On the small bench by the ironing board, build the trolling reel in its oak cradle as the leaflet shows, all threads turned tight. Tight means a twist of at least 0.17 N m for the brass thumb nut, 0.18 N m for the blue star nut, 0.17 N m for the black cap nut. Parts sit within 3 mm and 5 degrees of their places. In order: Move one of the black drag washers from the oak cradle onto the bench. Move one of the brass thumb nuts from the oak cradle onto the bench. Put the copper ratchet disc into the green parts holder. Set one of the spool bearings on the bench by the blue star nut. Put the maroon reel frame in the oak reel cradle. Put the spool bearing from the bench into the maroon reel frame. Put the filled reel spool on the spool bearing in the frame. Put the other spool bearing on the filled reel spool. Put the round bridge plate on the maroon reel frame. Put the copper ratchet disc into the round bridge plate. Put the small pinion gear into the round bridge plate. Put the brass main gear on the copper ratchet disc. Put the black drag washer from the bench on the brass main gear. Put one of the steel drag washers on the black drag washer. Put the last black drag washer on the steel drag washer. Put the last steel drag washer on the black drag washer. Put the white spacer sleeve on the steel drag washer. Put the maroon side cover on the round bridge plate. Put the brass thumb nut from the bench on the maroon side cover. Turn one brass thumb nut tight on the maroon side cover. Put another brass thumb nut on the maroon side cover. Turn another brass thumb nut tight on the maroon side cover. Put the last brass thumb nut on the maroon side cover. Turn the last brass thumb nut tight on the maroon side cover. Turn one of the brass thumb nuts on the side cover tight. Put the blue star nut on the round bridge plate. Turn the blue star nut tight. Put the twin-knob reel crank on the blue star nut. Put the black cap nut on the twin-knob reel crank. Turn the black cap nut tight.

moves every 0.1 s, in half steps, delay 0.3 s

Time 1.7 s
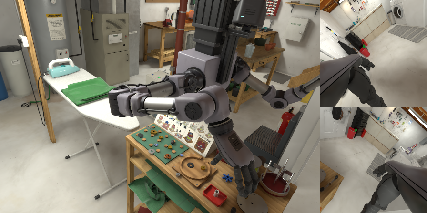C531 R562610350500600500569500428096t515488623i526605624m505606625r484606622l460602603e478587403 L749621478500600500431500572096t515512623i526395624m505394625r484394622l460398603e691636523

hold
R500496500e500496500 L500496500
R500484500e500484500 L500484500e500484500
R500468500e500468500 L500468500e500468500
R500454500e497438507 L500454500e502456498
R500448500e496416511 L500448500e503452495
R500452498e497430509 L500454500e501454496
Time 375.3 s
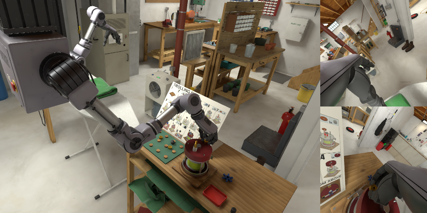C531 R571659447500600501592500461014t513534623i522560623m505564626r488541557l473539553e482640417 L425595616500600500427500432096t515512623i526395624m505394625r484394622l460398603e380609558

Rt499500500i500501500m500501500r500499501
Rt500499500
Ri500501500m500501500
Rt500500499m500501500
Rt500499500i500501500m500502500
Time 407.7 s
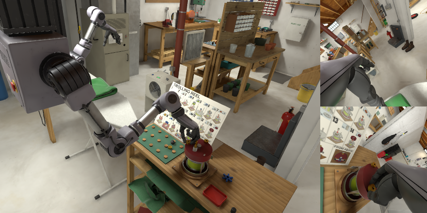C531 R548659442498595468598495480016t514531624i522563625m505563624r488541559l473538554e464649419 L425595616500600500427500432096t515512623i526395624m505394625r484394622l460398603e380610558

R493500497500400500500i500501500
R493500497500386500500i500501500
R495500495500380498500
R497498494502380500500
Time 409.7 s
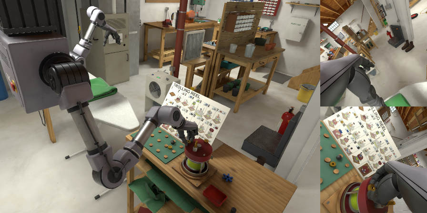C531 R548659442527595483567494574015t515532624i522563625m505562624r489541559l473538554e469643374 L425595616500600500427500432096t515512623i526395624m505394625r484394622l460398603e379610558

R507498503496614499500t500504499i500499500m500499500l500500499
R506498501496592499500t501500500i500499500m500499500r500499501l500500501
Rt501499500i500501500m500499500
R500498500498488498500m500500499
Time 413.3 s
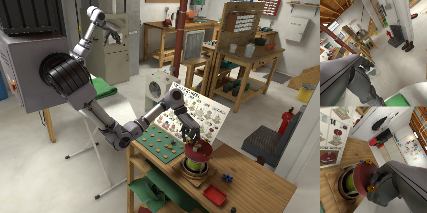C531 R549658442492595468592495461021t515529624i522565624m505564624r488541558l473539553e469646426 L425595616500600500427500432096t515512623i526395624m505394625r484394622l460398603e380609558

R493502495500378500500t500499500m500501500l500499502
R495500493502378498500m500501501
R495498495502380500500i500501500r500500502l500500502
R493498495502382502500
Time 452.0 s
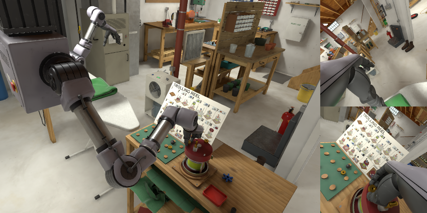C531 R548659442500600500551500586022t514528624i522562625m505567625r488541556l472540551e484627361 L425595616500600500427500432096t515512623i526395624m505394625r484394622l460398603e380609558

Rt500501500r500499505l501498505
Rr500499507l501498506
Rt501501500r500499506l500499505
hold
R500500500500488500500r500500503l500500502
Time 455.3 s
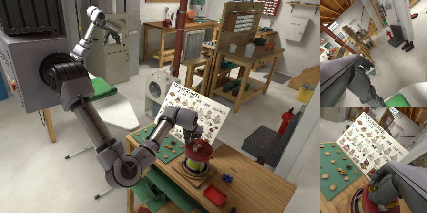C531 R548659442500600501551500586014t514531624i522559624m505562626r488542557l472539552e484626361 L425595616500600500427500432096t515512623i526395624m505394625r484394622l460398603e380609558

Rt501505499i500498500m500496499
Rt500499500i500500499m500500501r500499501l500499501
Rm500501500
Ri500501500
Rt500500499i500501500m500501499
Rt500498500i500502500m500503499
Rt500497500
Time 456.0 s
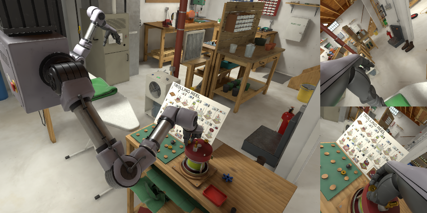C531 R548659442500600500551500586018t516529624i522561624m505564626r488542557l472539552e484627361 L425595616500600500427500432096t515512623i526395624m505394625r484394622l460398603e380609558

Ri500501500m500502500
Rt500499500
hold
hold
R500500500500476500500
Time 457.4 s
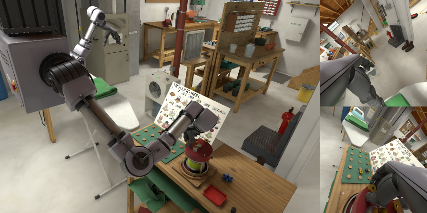C531 R548659442501600500476500597024t516527624i522565625m505566626r489540563l473538557e493623369 L425595616500600500427500432096t515512623i526395624m505394625r484394622l460398603e380609558

Rt501510497i500496499m500495498r500500499l500500499
Rt501517494i499493498m500493496r500500497l500500497
Rt501518494i499493497m500492496
R500500500500504500500t501519494i499492497m500491496r500500497
R500500500500526500500r500500497l500500498
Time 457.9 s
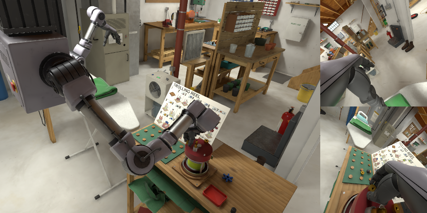C531 R548659442500600500473500596018t515530625i522562625m505563625r489540566l473537559e494624372 L425595616500600500427500432096t515512623i526395624m505394625r484394622l460398603e380609558

R500500502500552500500t502520493m500490496l500500498
R500500500500578498500i499492497r500500497l500500498
R502500500500592498500t504521493m500489496r500501497l500501498
R502500500502586500500t506523492i499491497m500487495l500501498
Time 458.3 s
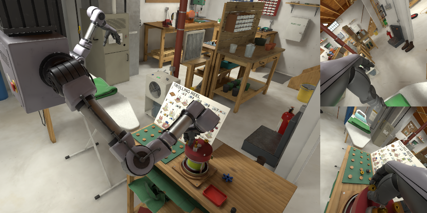C531 R548659442500600500480500598015t514531624i522561625m505562625r489540562l473537556e493623370 L425595616500600500427500432096t515512623i526395624m505394625r484394622l460398603e380609558

R502498502502570500500i499490497m500486494r500501498l500501498
R502498500500540498500t508523492r500501498l500501498
R504498499500516498500t509522492i499491497
Rt507521492i499494498m500487494r500501499l500501499
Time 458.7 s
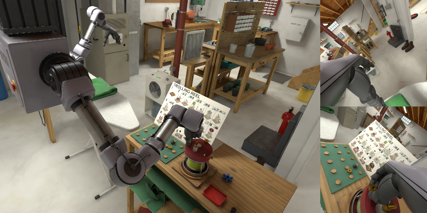C531 R548659442500600500538500593014t511532624i522561624m505563625r488541558l473538553e486624360 L425595616500600500427500432096t515512623i526395624m505394625r484394622l460398603e379609558

R504500497t505520493i500495498r500501499l500501499
Rt503515495i500496499m500490496
Rt501505499i500499500m500497499
Rt499500500i500500499m500501500r500499501l500499501
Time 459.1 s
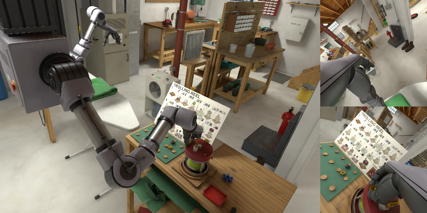C531 R548659442500600501553499585013t515533624i522559624m505563625r488542556l472540551e483627361 L425595616500600500427500432096t515512623i526395624m505394625r484394622l460398603e380609558

Rt500499500i500501500
hold
Rt500500499m500501500
Rt499498500i500502500m500503500
Rt499497499i500502499
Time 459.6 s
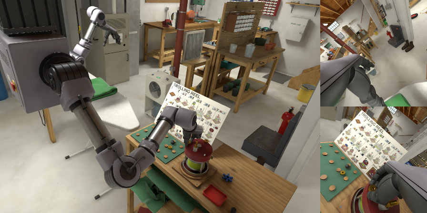C531 R548659442500600500554499584018t515530624i522561624m505565626r488541557l473539552e483627361 L425595616500600500427500432096t515512623i526395624m505394625r484394622l460398603e380609558

hold
Rt500499500
hold
hold
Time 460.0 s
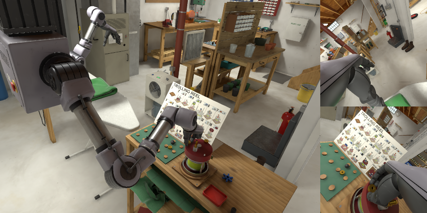C531 R548659442500600500554500584023t514528624i522564624m505567626r488541557l473539552e483627361 L425595616500600500427500432096t515512623i526395624m505394625r484394622l460398603e380609558

R500500500500476500500i500501501r500499503l500499502
R500500500500446500500t501500500i500502501r500499505l500499505
R502500498500422500500r500499506
R500500498500408500500m500499500r500500506l500499505
R500498500500412500500i500501500r500500504
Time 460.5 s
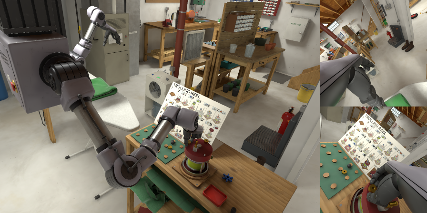C531 R548659442500600500544500590024t514527624i522565624m505567626r488541558l473538553e484626360 L425595616500600500427500432096t515512623i526395624m505394625r484394622l460398603e380609558

R500498500500428502500t500501501i500500501m500498500r500500503l500500503
R498498500500458502500t500504501i500497501m500495500
Rt500504500i500496500m500494499
Rt500506500i499494500m500494500
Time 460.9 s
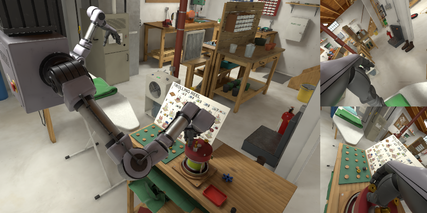C531 R548659441501600500485500599024t515527624i522566625m505567626r489540565l473537558e492623366 L425595616500600500427500432096t515512623i526395624m505394625r484394622l460398603e380609558

Rt501508498i500496499m500497499r500500499l500500499
Rt502515495i500494498m500494497r500500497l500500497
R500500500500504500500t502516494i500494497m500494496
R500500502500526500500t501513496i500495498m500494497r500500497
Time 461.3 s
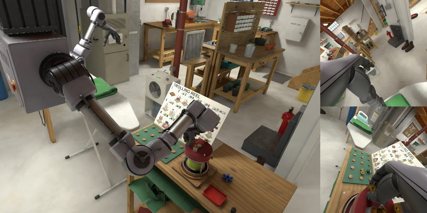C531 R548659441500600500473500596017t515530625i522562626m505563626r489540566l473538560e494624371 L425595616500600500427500432096t515512623i526395624m505394625r484394622l460398603e380609558

R500500502500552500500t501513496r500500497l500500498
R500500500500578500500t502515495i500494498m500492497l500500498
R502500500500594500500t503516495r500500497l500500498
R502500500502586498500t504517495i499493498m500489496r500501497l500500498
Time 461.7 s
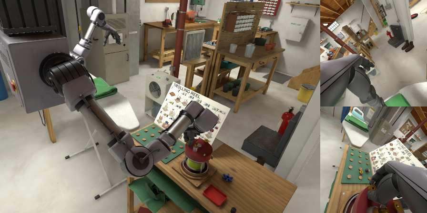C531 R548659441500600500485500599015t515532624i522561625m505563625r489540563l473538557e493623369 L425595616500600500427500432096t515512623i526395624m505394625r484394622l460398603e380609558

R502498502502568498500t505519493i499491497m500488495l500501498
R502498500500540500500t507522492i499490496m500487494r500501497l500501498
R504500499500516500500t508523492i499490497l500501498
Rt506522492i499493498r500501498l500501498
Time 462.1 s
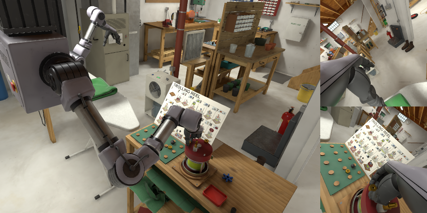C531 R548659442500600500543500590015t511532624i522561625m505564625r488541559l473538554e486624360 L425595616500600500427500432096t515512623i526395624m505394625r484394622l460398603e379609558

hold
R504500497r500501499l500501499
Rt503516495i500495498m500490496
Rt501506499i500498500m500497499
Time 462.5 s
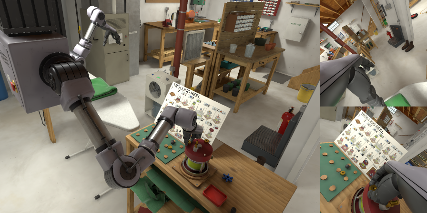C531 R548659442500600501554499584013t514533624i522559624m505563625r488542556l472539551e483627361 L425595616500600500427500432096t515512623i526395624m505394625r484394622l460398603e380609558

Rt500499500i500501500m500501500r500499501l500499501
hold
Ri500501500m500501500
Rt500500499m500501500
Rt500498500i500502500m500503500
Ri500502499m500502500
Rt500498500m500501500
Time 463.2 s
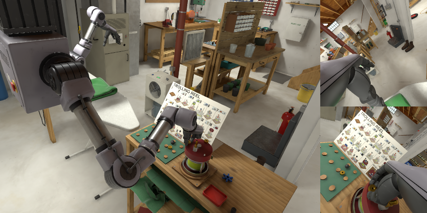C531 R548659442500600500554499584018t515530624i522562625m505565625r488542557l473539552e483627361 L425595616500600500427500432096t515512623i526395624m505394625r484394622l460398603e380609558

Rt500499500
Ri500499500
hold
hold
R500478500t500501500
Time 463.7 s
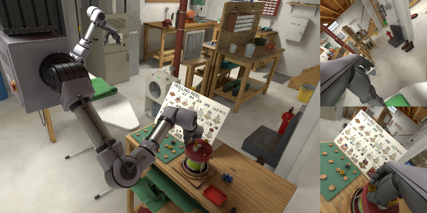C531 R548659442500600500554500584023t514528624i522564624m505567625r488542557l473539552e483627361 L425595616500600500427500432096t515512623i526395624m505394625r484394622l460398603e380609558

R498460502500502500500t500500499i500501500
R489464520500510500500t500499500
R476490541500520500500i500503501m500501500r500499504l500499503
R467520558500530500500r500499505l500499505
R464542563500536500500i500502501r500498506
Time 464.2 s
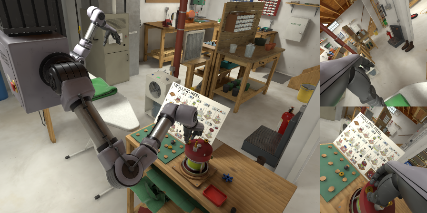C531 R548654442500600500555500584022t514528624i522564624m505567625r488542557l473539552e485624359 L425595616500600500427500432096t515512623i526395624m505394625r484394622l460398603e380609558

R461552568500538500500t501499500i500502500r500499505l500500504
R459556570498538500500r500500504
R461554568498536500500l500500502
R459556568498536500500
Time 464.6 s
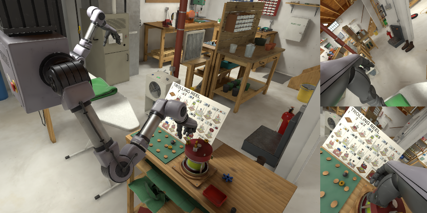C531 R542659454500600501572499570025t514527624i522566625m505568625r489540562l473538557e475642380 L425595616500600500427500432096t515512623i526395624m505394625r484394622l460398603e380610558

R462564561498534500500r500500501
R468572552498528498500
R481568532498516498500
R492554512
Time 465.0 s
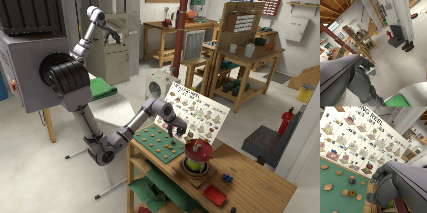C531 R534670467500600501587500549027t515526624i522568625m505568625r489540565l473538559e454653410 L425595616500600500427500432096t515512623i526395624m505394625r484394622l460398603e380610558

R498532500
R498512500
hold
hold
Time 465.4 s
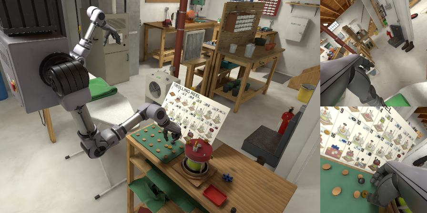C531 R530682473500600500592500540027t515526624i522568625m505568625r489540566l473538559e443654420 L425595616500600500427500432096t515512623i526395624m505394625r484394622l460398603e380609558

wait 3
R502518498502506500500t500498500i500502500m500502500
R504536497502510500500
R505548495500512500500m500501500
R506548497500510500500
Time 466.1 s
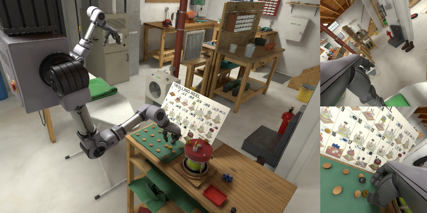C531 R530683473500600500592500540027t515526624i522568625m505568625r489540566l473538559e442654420 L425595616500600500427500432096t515512623i526395624m505394625r484394622l460398603e380609558

R502540498
R500526498500502500500
R500514500500502500500
hold
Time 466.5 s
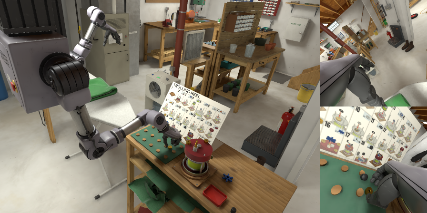C531 R531691472500600500594500533030t515524624i523570625m505569625r489540566l473538559e442654419 L425595616500600500427500432096t515512623i526395624m505394625r484394622l460398603e380609558

hold
Rt500501500i500499500m500498500
Rt500504500i500496500m500495500
Rm500495500
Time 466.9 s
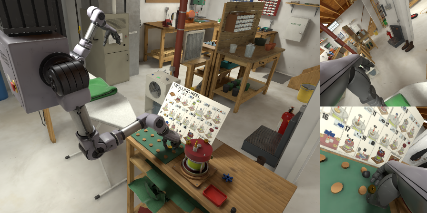C531 R531695472500600500595500532030t515524624i523570625m505569625r489540566l473538559e442654418 L425595616500600500427500432096t515512623i526395624m505394625r484394622l460398603e380609558

Ri500495500m500495500
Rt500503500i500495500m500495500
Rt500503500i500495500m500495500
Rt500503500i500495500m500495500
Rt500498500i500495500m500500499
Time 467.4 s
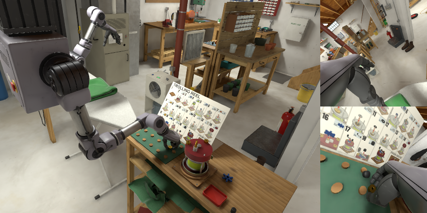C531 R531695472500600500595500532022t515527624i522566625m505564625r489540566l473538559e442654418 L425595616500600500427500432096t515512623i526395624m505394625r484394622l460398603e380609558

Rt500504499i500498499m500497498
Rt501513497i500496498m500494497r500500498l500500498
Rt502521494i500494497m500491496r500500497
Rt502516496m500493498l500500497
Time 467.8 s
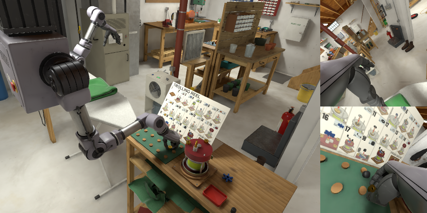C531 R531695472500600500595500532018t515528624i522561626m505561626r489540566l473538559e442654418 L425595616500600500427500432096t515512623i526395624m505394625r484394622l460398603e380609558

Rm500492497r500500497
Ri499493498r500500497l500500498
Rt501515496l500500498
Rt501516495m500491496r500500497l500500498
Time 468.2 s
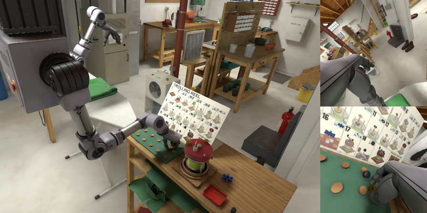C531 R531695472500600500595500532015t515530624i522561625m505560625r489540563l473538557e442654418 L425595616500600500427500432096t515512623i526395624m505394625r484394622l460398603e380609558

Ri499492498l500501498
R500496500r500501497l500501498
R500478500t502517495l500501498
R502456500500498500500m500490496r500501498l500501498
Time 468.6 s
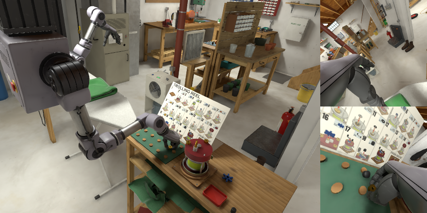C531 R531695472500600500595500532015t515530624i522561625m505560625r489540560l473538555e442654418 L425595616500600500427500432096t515512623i526395624m505394625r484394622l460398603e380609558

R506440497500490500500t502518494i499491497r500501499
R509434492500480500500r500501499l500501499
R512440488500470500500t502519493m500489495r500501499
R516450485500464500500t502520493i499490496r500501499
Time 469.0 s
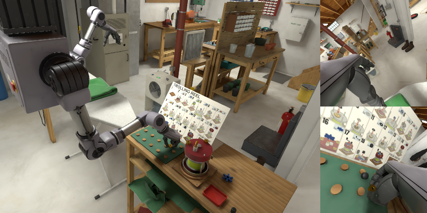C531 R531691472500600500595500532015t515530624i522561625m505560625r488541557l472539552e442654419 L425595616500600500427500432096t515512623i526395624m505394625r484394622l460398603e380609558

R517454483500460500500
R518454485500460502500
R518454485500460502500
R518454485500462500500
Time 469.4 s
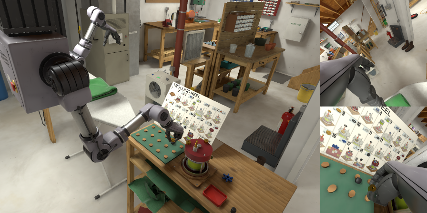C531 R534679470500600500587499550015t515531624i522560625m505560625r488542556l472540551e449654414 L425595616500600500427500432096t515512623i526395624m505394625r484394622l460398603e380609558

R517454483500460500500
R515454483502460502500
R517454483502462502500
R517456483500462502500
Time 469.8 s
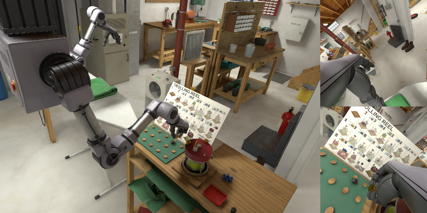C531 R537669466500600500569500572015t515530624i522560625m505560625r488543556l472540551e461652404 L425595616500600500427500432096t515512623i526395624m505394625r484394622l460398603e380609558

R518456485500462502500
R518456485500462500500
R517456483500460500500
R517454483500460502500
